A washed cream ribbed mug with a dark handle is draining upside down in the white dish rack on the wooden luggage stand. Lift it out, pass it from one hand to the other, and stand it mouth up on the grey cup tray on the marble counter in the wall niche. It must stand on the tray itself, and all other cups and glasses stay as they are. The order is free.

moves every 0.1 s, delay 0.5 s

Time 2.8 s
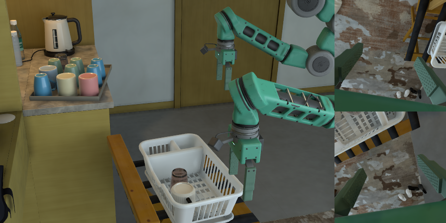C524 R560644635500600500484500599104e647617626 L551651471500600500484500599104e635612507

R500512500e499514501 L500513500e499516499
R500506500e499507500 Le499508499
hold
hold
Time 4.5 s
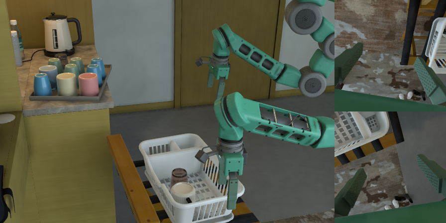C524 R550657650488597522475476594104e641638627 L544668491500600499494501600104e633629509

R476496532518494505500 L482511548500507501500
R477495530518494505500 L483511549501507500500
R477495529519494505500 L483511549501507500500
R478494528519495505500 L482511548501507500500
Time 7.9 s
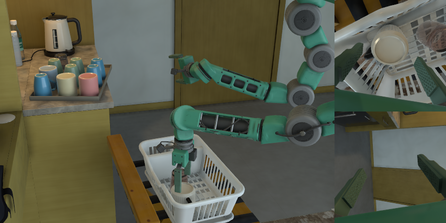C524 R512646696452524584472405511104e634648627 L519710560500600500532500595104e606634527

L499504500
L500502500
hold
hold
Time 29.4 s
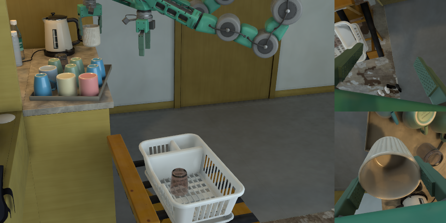C524 R407625766495600505413498451087e501587770 L480626693500600500518500598103e567595679

hold
R501500499
R505504497
R509509494501501500500
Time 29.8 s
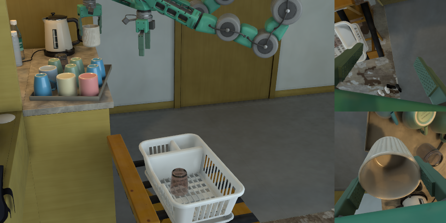C524 R408625765495600505413498451087e501587770 L480626693500600500518500598103e567595678

R513520492502501499500
R513528491502501499500
R509535495
R503536498
R500537500
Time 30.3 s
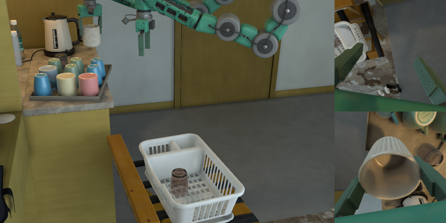C524 R409626765495600505413498451087e503589770 L479626693500600500518500598103e567595678

R499537500
R500536500
R500532500
R500524500
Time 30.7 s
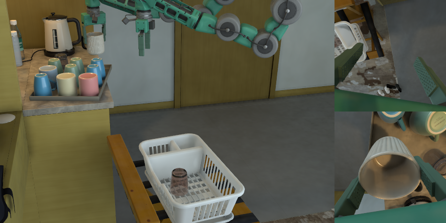C524 R413639762496600507412500452087e506599769 L480626693500600500518500598103e567595678

R499516500
R499511500
R500508500
R500505500
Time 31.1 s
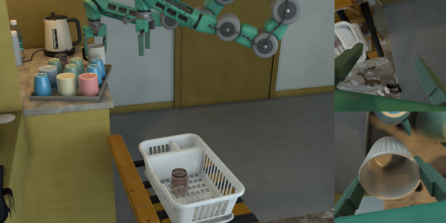C524 R413653762497600507412500452087e508607769 L480626693500600500518500598103e567595679

hold
hold
R500499500500500500500
hold
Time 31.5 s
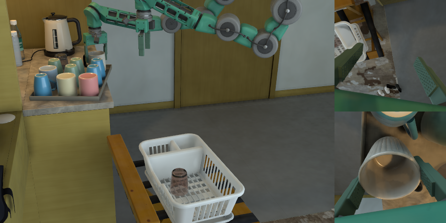C524 R413659762496600507412500452087e508609769 L479626693500600500518500598103e567595679

hold
hold
R500500500500500500517
hold
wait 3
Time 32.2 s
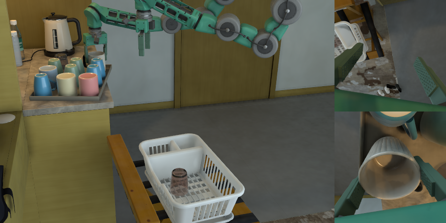C524 R412659762495600507412499452087e508610769 L480626693500600500518500598103e567595679

hold
R500500500
R501493500
R501484500500500499500
R501470500
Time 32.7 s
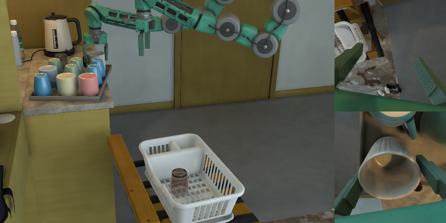C524 R412659762495600507412499452104e508610769 L479626693500600500518500598103e567595679

R500460500
R502453500500500502500
R506453500500500504500
R517461501500500506500
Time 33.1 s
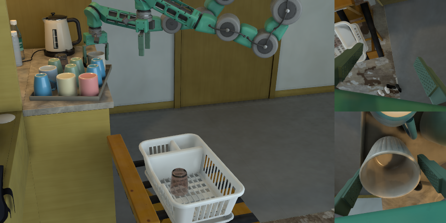C524 R413656762496600507412499452104e508608769 L480626693500600500518500598103e567595679

R529471502500500508500
R536484503499500508500
R536492503499500507500
R530497503499500505500
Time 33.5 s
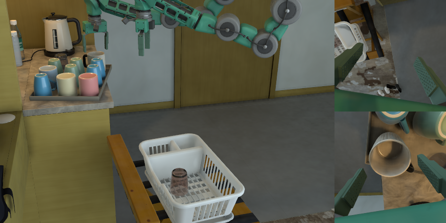C524 R414637762492599507412496452104e508603769 L479626693500600500518500598103e567595678

R523498502500500503500
R514499501500500502500
hold
hold
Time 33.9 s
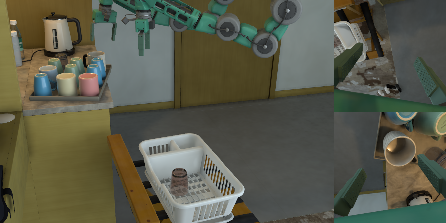C524 R426631763482598506413487452104e522610770 L480626693500600500518500598103e567595678

hold
hold
hold
hold
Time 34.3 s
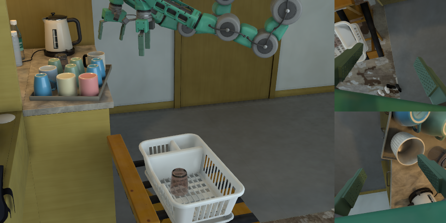C524 R432630764478597505414483452104e528614771 L480626693500600500518500598103e567595678

hold
hold
hold
hold
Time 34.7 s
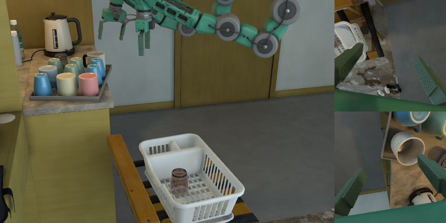C524 R432630764479598505414484452104e528614771 L480626693500600500518500598103e567595679

hold
hold
hold
hold
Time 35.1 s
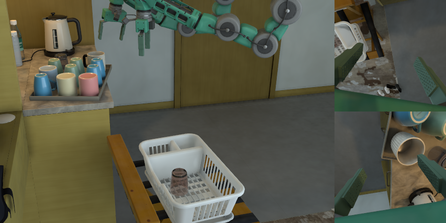C524 R432630764479598505414484452104e528614771 L480626693500600500518500598103e567595679

hold
hold
hold
hold
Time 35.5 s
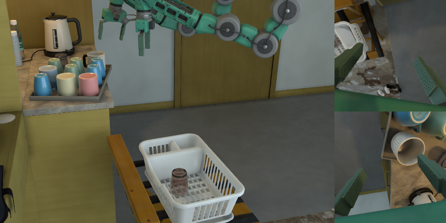C524 R432630764479598505414484452104e528614771 L480626693500600500518500598103e567595679

done
